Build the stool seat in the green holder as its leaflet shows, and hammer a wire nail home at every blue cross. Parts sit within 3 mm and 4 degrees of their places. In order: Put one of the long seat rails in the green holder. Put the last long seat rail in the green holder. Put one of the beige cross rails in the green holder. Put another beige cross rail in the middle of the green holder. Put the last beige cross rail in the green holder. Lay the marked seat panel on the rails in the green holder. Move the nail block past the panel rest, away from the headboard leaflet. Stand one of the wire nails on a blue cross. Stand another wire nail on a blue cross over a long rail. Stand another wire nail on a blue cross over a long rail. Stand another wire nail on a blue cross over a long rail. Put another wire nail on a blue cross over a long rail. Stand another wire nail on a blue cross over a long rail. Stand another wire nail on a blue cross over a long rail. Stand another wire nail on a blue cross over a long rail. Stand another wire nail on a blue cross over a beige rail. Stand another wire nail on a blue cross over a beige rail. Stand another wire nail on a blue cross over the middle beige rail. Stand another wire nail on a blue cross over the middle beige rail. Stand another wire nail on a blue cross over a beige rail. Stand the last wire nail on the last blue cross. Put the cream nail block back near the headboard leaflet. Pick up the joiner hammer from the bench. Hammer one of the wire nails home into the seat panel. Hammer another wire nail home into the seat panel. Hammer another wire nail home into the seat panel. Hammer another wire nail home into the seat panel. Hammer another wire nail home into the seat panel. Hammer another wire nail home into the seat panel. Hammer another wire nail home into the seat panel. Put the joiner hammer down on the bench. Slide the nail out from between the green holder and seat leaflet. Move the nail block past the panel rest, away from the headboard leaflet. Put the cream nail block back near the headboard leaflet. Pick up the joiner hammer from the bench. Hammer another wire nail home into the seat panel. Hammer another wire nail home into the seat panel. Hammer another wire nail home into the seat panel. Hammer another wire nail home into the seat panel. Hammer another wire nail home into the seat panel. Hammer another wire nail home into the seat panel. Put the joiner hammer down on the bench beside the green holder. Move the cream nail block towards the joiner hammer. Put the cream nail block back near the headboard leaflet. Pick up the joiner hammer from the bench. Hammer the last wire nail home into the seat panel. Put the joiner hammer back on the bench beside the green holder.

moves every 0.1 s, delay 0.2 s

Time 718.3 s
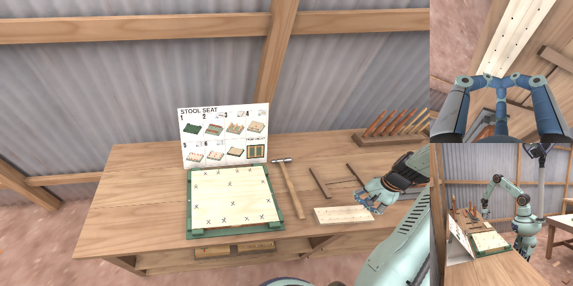C548 R646672332500600500493500600000t500494632i506503632m494503632e605543297 E495548

R448487516500475501500
R440497519500471501500
R438499520500469500500
R438500519500469500500
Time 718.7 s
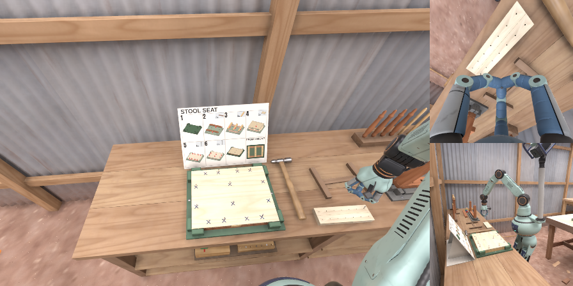C548 R630660337500600500465500594000t500494632i506503632m494503632e593531295 E495548

R438500519500470501500
R438500519500470501500
R438500520500470501500
R439501520500470501500
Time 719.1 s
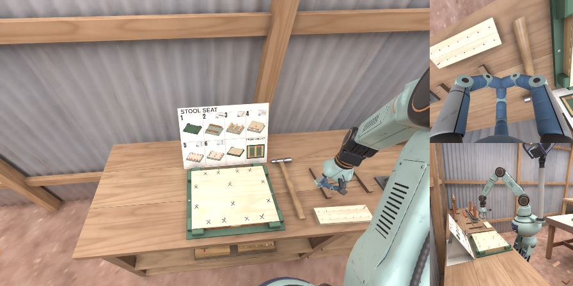C548 R602660345501600500427500568000t500494632i506503632m494503632e579527299 E495548

R439501520500470501500
R438500520500469501500
R439501519500470501500
R445509517500473501500
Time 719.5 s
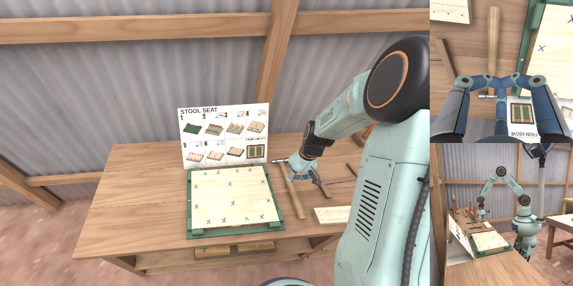C548 R575660353501600500404501529000t500494632i506503632m494503632e565527303 E495548

R456518514500478501500t500517486i477486474
R475527508500488501500
R492531503
R500529500
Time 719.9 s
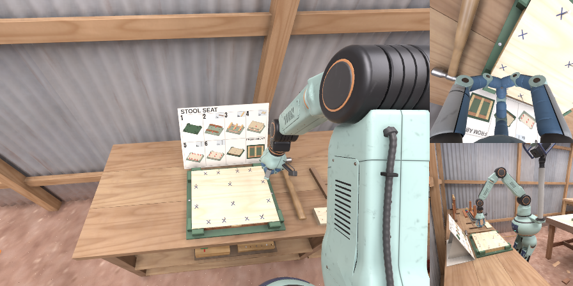C548 R553665360501600500400501491000t500494632i506503632m494503632e553531308 E495548

R501522500
R501512500
hold
hold
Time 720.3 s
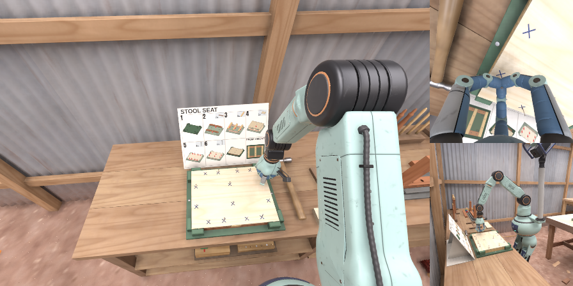C548 R552676360500600500400500491000t500494632i506503632m494503632e552538315 E495548

hold
hold
R500505500
R500509501
R500509501
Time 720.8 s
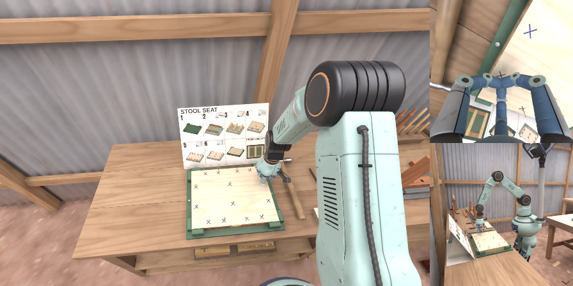C548 R553677360500600500400500491000t500494632i506503632m494503632e552539316 E495548

R500507500
R500506499
R500509499500499500500
R501511499
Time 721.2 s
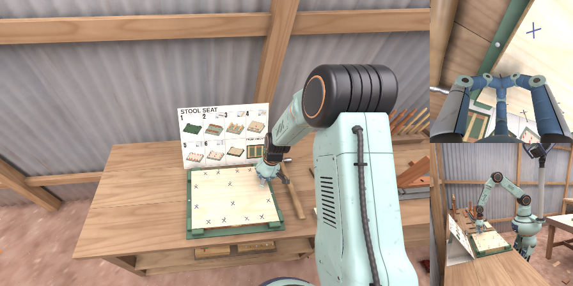C548 R553680360500600500400500491000t500494632i506503632m494503632e552541318 E495548

R501512499t500517485i476487475
R501512499
Rm523487476
hold
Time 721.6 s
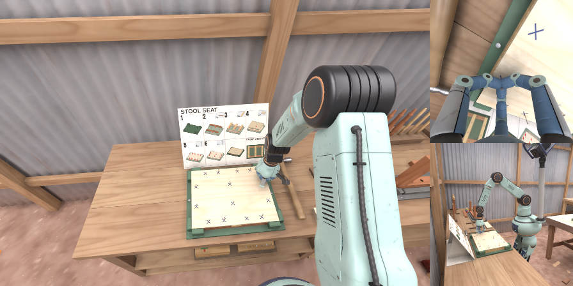C548 R553680361500600501400500490000t500494631i506503631m495503631e552542318 E495548

hold
hold
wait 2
R500511499
R500512499
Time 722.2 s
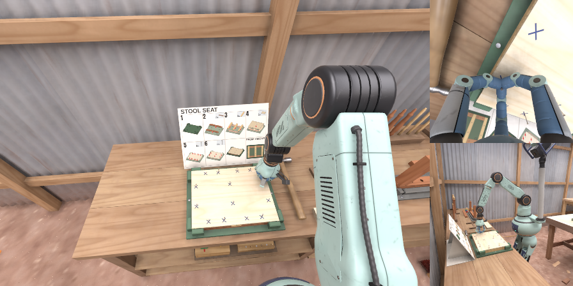C548 R553681361500600501400500490000t500494630i506503631m495503631e553542318 E495548

R500513499
R500514499
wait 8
R500514499
R500515499
hold
Ri477487477
hold
hold
hold
hold
Rt500517487
R500515498
hold
hold
hold
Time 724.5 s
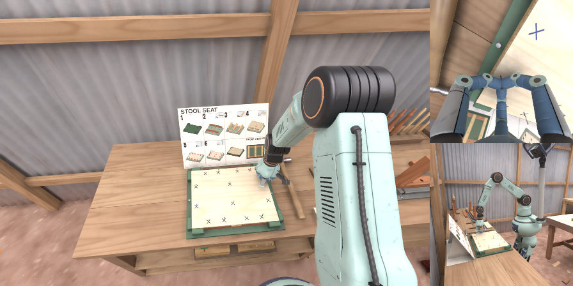C548 R553681361500600501400500490000t500494630i506503630m495503630e553542319 E495548

R500516498
hold
Rm523486478
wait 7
R500517498
hold
hold
hold
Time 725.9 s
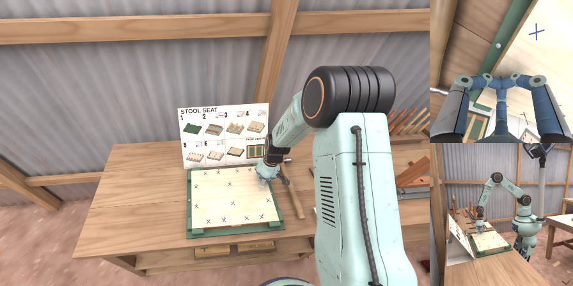C548 R553681361500600501400500490000t500495630i506503630m495503630e553542319 E495548

hold
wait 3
R500516499
hold
R500516498
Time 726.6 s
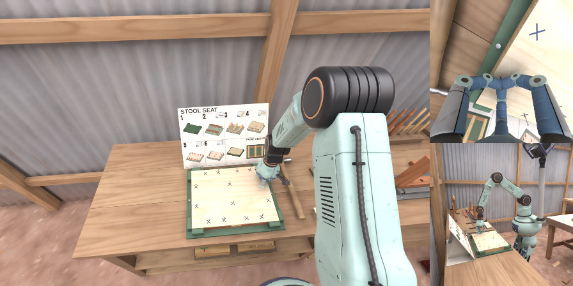C548 R553681361500600501400500490000t500495630i506503630m495503630e553542319 E495548

R500517498
Ri477487478
hold
hold
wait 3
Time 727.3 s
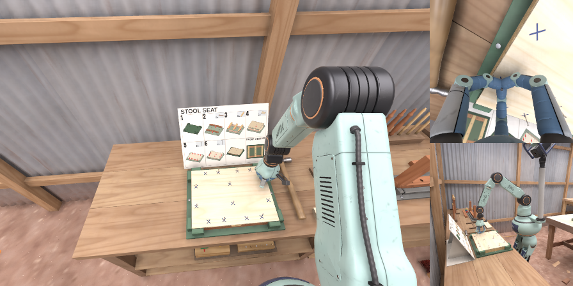C548 R553681361500600501401500490000t500495630i506503630m495503630e553542319 E495548

R500513499
R500509499
R500505499
R500502499i477487477
R500502500m523487477
R500501500m523487476
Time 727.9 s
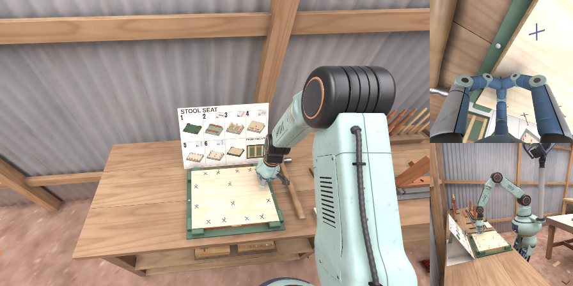C548 R553681360500600501400500490000t500495630i506503630m495503631e553542318 E495548

hold
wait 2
Rt500509493i487493489m513492489
Rt500500499i499500500m501500500
Rt500498500i501501500m499501500
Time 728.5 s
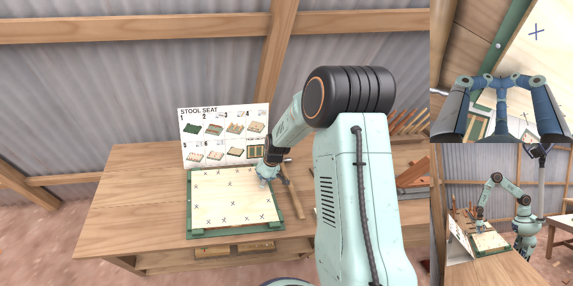C548 R553681360500600500400500490000t500495631i505503631m495503631e553542318 E495548

Rt500496500i503502500m497502500
Rt500492500i507504500m492505500
Rt500490500i508505501m490506501
Rt500494501i507505502m489506502
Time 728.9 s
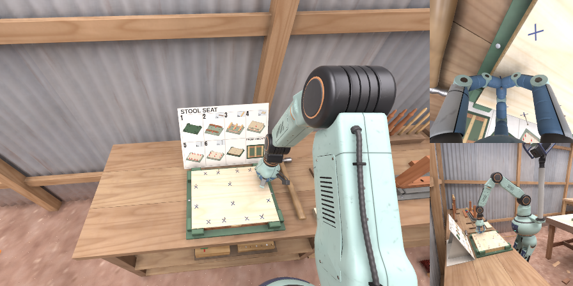C548 R553681360500600500400500490000t500492632i507504631m494503631e553542318 E495548

Ri503502502m495503502
Rm500500501
R500501499
hold
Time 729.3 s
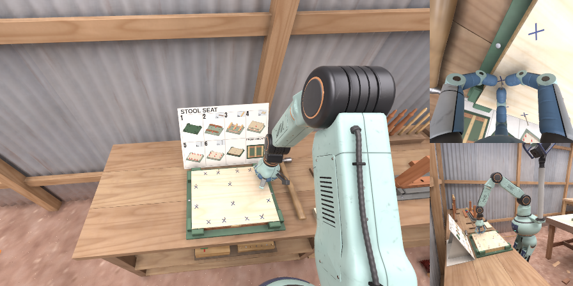C548 R553681360500600500400500490018t500484632i514508632m484509632e553542318 E495548

hold
hold
R500490500
R500477500
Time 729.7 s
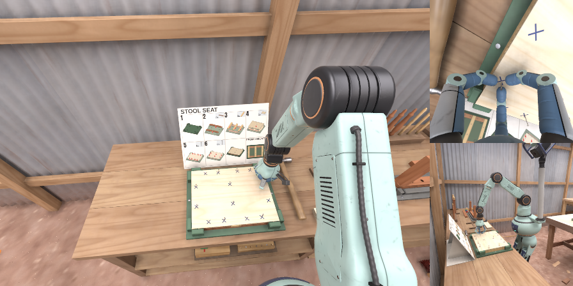C548 R553681360500600500400500490017t500484632i514508633m486508633e553542318 E495548

R500464499
R504457498500502500500
R521465493500510500500
R541478489499518500500
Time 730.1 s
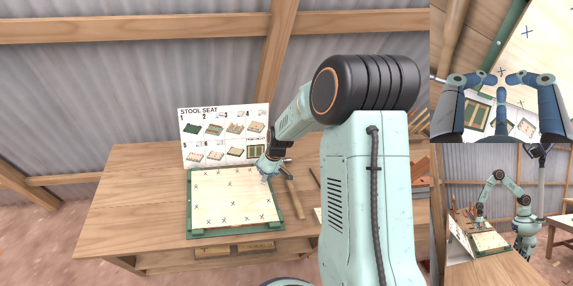C548 R553669360500600501400500491017t500484632i514508633m486508633e552536313 E495548

R554490485499524500500
R558497484500527500500
R559500483500527500500
R560501482499527499500
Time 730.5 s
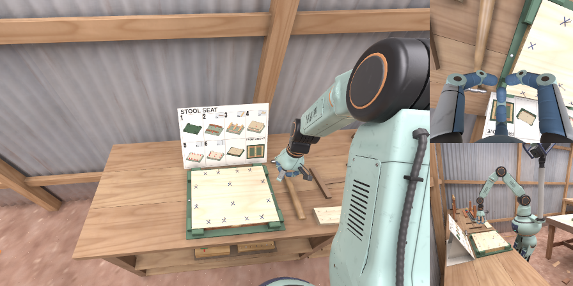C548 R571661355500600501402500520017t500484632i514508633m486508633e560528305 E495548

R560501483499527499500
R561500483500528499500
R560500483500527499500
R560500483500527499500
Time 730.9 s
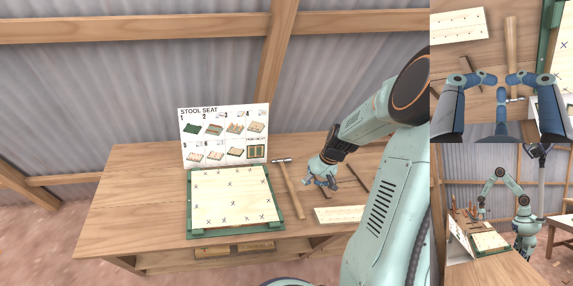C548 R598661348500600500418499558017t500484632i514508633m486508633e574528301 E495548

R560501482499527499500
R560500483499527500500
R560500483500527499500
R559502483500527499500
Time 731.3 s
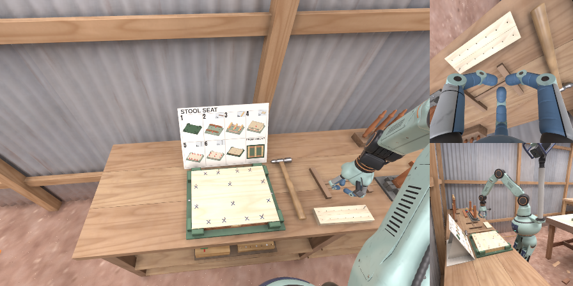C548 R625661340500600500448500586017t500484632i514508633m486508633e587530298 E495548

R555509484500525499500
R548518487500522499500
R529529492500513499500
R510537497
